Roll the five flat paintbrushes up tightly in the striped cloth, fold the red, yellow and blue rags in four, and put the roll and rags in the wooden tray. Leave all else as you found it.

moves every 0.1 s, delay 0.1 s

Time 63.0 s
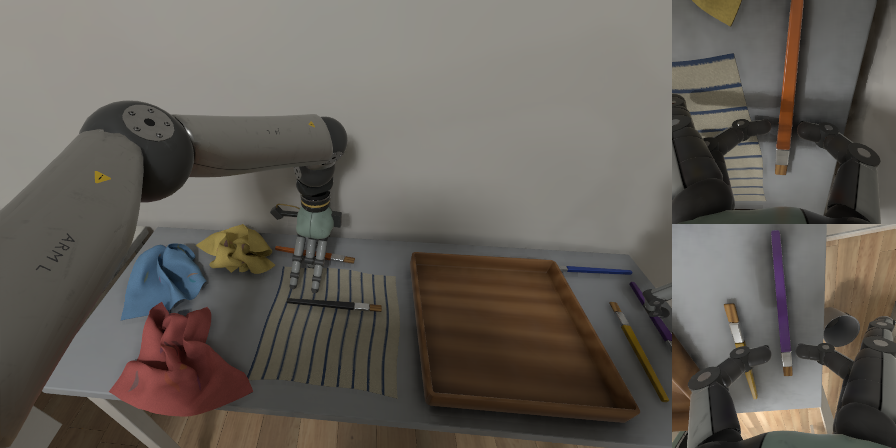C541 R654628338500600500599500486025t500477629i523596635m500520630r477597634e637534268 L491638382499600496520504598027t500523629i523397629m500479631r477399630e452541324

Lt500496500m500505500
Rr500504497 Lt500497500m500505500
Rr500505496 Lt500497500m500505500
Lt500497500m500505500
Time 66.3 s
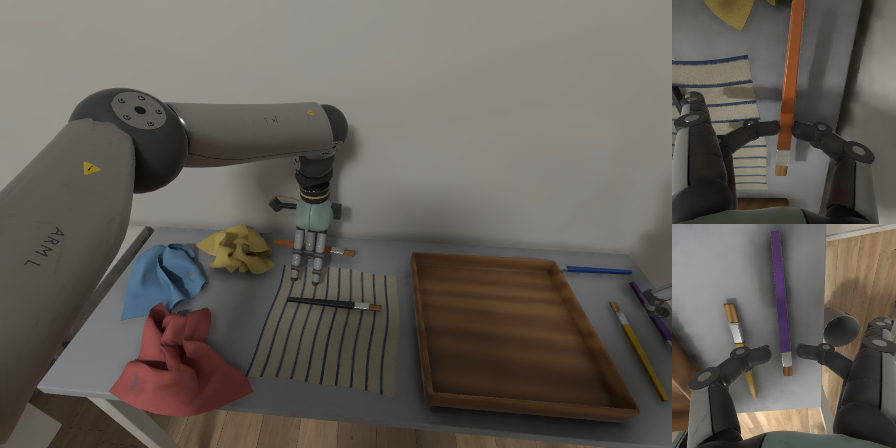C541 R654628338500600500599500486025t500477629i523596635m500520631r477603629e637534268 L491633382499600496520504598010t500517629i523409639m500489630r477408638e452537324

hold
L500497496
L501495494
L504491489
L506488483500499499500
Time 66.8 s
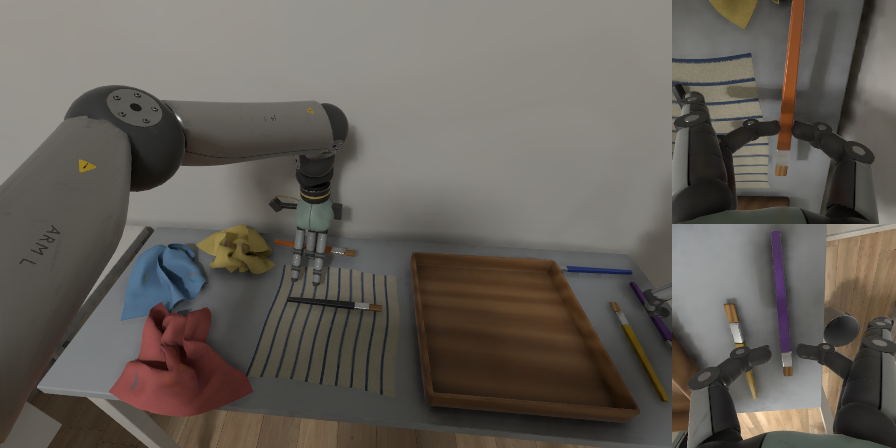C541 R654628338500600500599500486025t500477629i523596635m500520631r477603629e637534268 L492632380499600496520504598010t500517629i523409639m500489630r477408638e451537323

L507488477500497499500
L507492472500497500500
L508496470499497500500
L508498469499497500500
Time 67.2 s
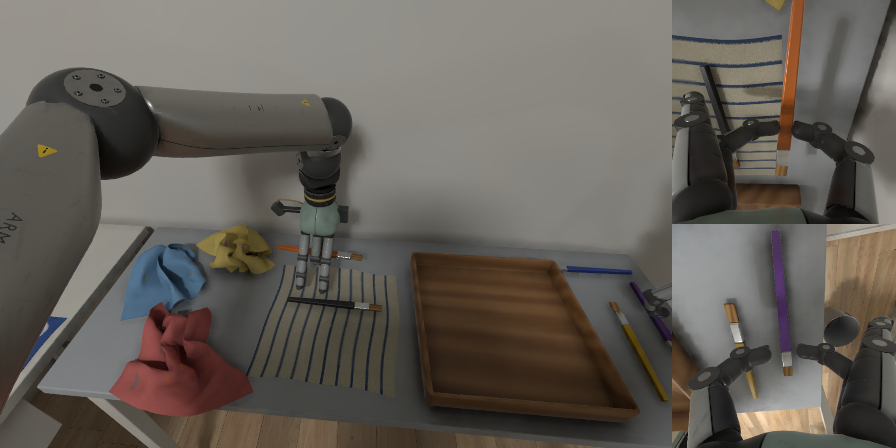C541 R654628338500600500599500486025t500477629i523596635m500520631r477603629e637534268 L495628372500600496517504598010t500517629i523409639m500489630r477408638e445532323

L507500469500497500500
L507500469500498500500
L507499469499498500500
L507500470499497500500e498493498
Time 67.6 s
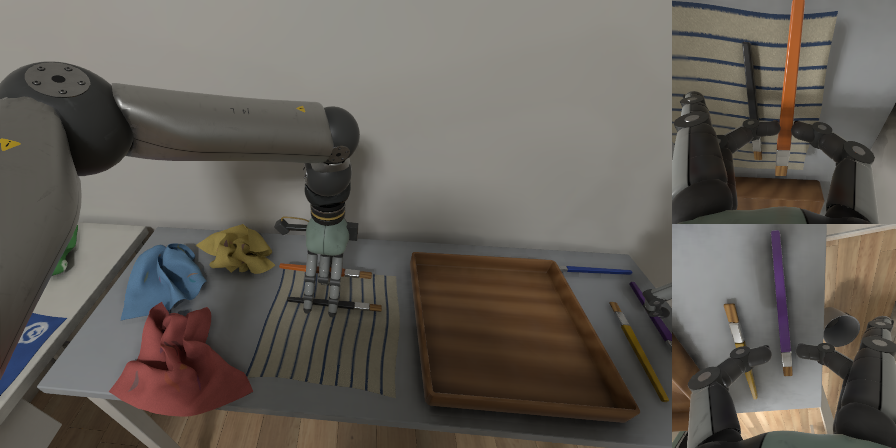C541 R654628338500600500599500486025t500477629i523596635m500520631r477603629e637534268 L499627359500600496513504599010t500517629i523409639m500489630r477408638e440532322

L506503470500497500500e501490497
L506506472500497500500e501497499
L504512481e502507502
L501517490e503510503
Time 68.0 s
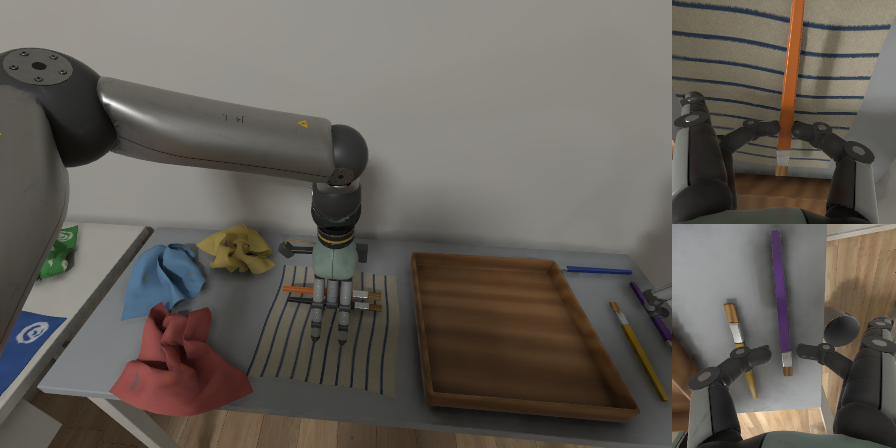C541 R654629338500600500599500486025t500477629i523596635m500520631r477603629e637534268 L503629347500600496509504600010t500517629i523409639m500489630r477408638e439529322

L500515496e504510503
L500510498
L499504499
hold
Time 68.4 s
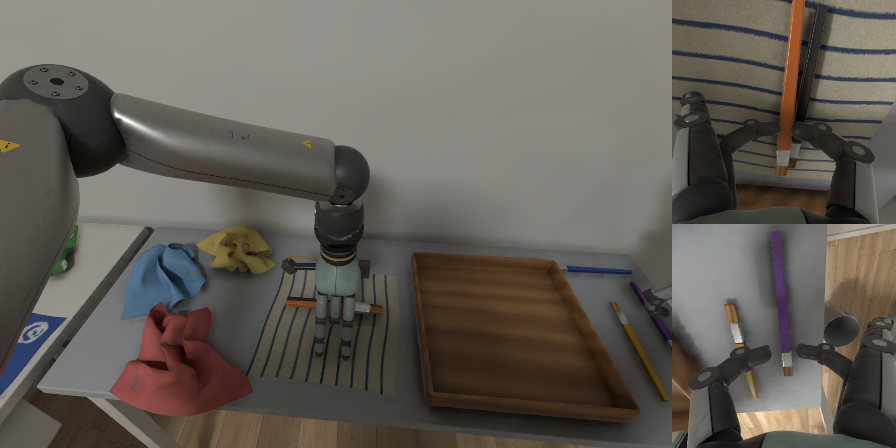C541 R654628338500600500599500486025t500477629i523596635m500520631r477603629e637534268 L503635344500600495508505600010t500517629i523409639m500489630r477408638e440532323

hold
hold
Lm500504499r500501501
Lt500499500m500501500r500501500
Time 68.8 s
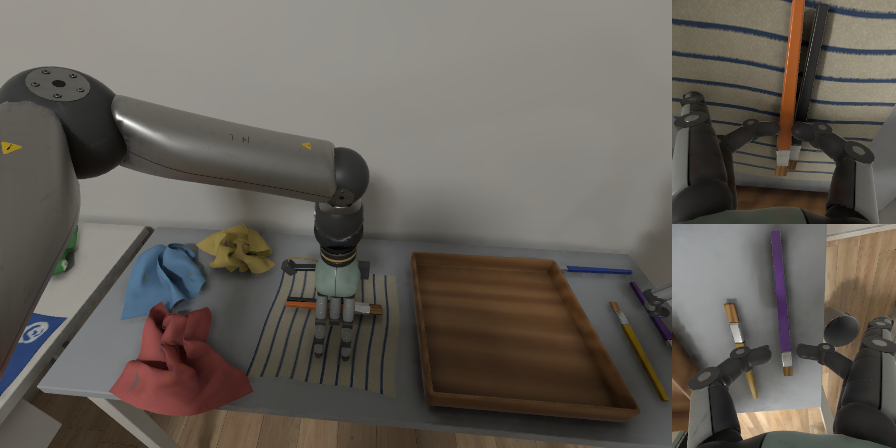C541 R654628338500600500599500486025t500477629i523596635m500520631r477603629e637534268 L503635344500600496508504600010t500517629i523409639m500489630r477408638e440533323

Lt500501500m500500499r500499500
Lm500499499r500499499
Lt500501500
Lt500501500m500499500
